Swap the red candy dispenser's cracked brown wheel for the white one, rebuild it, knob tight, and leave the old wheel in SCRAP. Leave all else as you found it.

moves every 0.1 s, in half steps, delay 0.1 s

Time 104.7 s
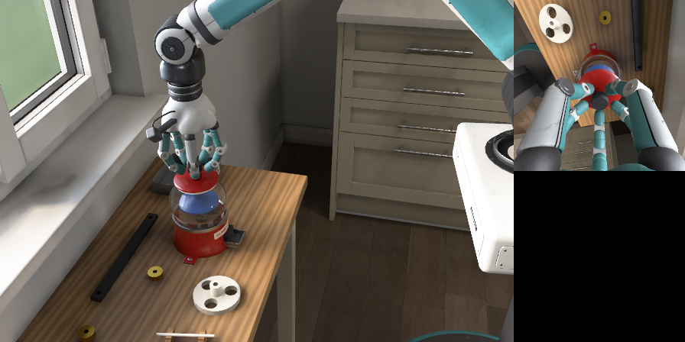C535 R462654477500600500500500600038t500473647i526492647m516522647r484522646l474492647e551544461

R502498502500602500500
R502498502500602500500
R502498502500604500500t500501500i499500500m500499500l501500500
R502498502500604500500t500505500i496501500m498496500r502497500l504502500
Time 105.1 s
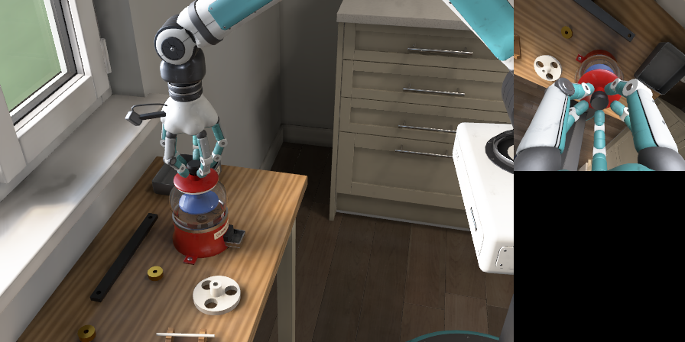C535 R462654477500600500572500570038t500473647i526492647m516522647r484522646l474492647e551544461

R502498502500602500500i495502500m497496500r502496500l505502500
R502498500500576500500t500505500i495502500m497496500r503496500l505502500
R502498500500534500500t500504500i495502500m497496500r503496500l504501500
Rt500502499i498501499m499498499r501499499l502501499
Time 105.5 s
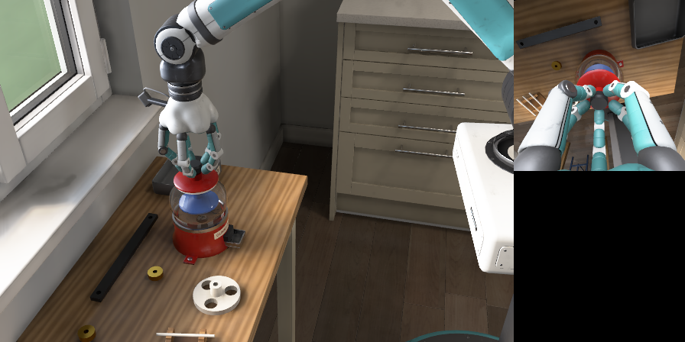C535 R462654477500600500600500506030t500477647i522493647m514519647r486519646l478493647e551544461

Rt500508495i488504493m493490493r507491494l512504493
R502498502500472502500t500514492i480507487m488484488r511485489l520506488
R502496502500428502500t500515492i479507487m487483488r512484489l521506487
R502494502500404500500t500513493i481506489m490485490r510487491l519505489
